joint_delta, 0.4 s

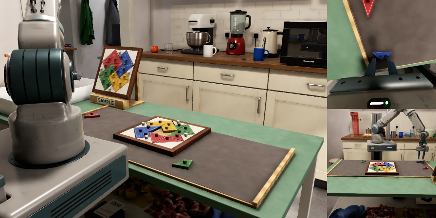R joints -43 48 4 94 -5 38 64, 443 398 60, 0 -1 -100, -24 -97 1, 30. Torso joints 541. Base. Camera -332 -496 423, 84 46 -29, 48 -88 0

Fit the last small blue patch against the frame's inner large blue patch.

R501518498499499482498500 B500500500
